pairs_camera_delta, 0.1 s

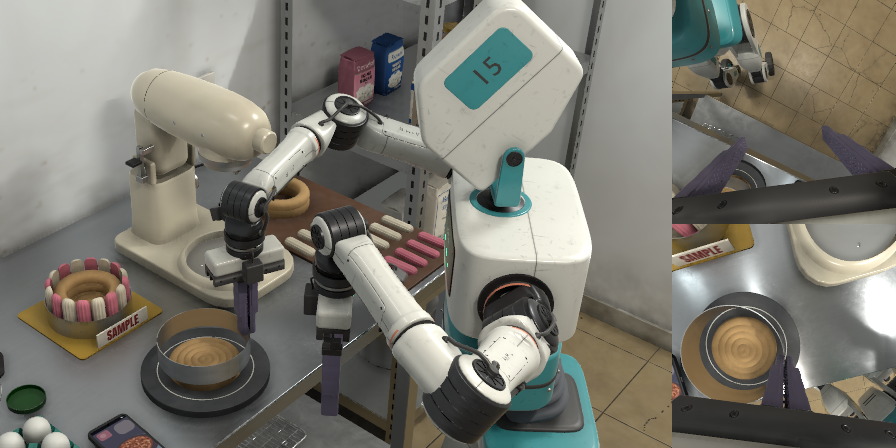R -160 181 1795, -3 84 54, 89 -22 40, 3. L -5 228 1511, -4 84 54, -6 53 -84, 128. Camera 1204, 3 -84 -54

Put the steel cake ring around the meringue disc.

R: position x=+0 y=+13 z=+7 rotation rx=-0.1 ry=-0.1 rz=+0.2 grip=-3 | L: position x=+0 y=+0 z=+0 rotation rx=+0.0 ry=-0.1 rz=+0.0
